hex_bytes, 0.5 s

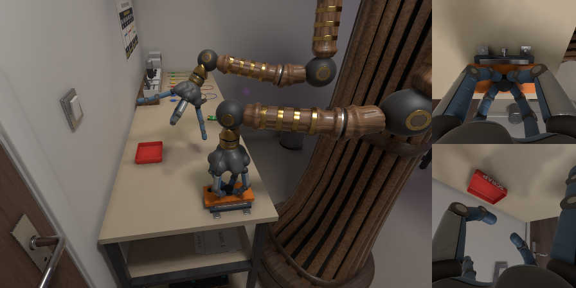R -175 447 814, -52 77 -38, 18 -33 -93, 48, tips 0 -34 163, 146 0 158, 0 34 163, -144 0 159. L 44 569 576, 1 100 0, 58 0 81, 28, tips 0 22 172, 21 1 172, 2 -25 174, -26 3 174. Base. Camera 1415, 0 56 83, 100 -1 0

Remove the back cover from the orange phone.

8037FD7F7800800800C088008008008008008008008008008008008007EF7F679E800800800EFA80080080080080080080180D7ED800800800800800800
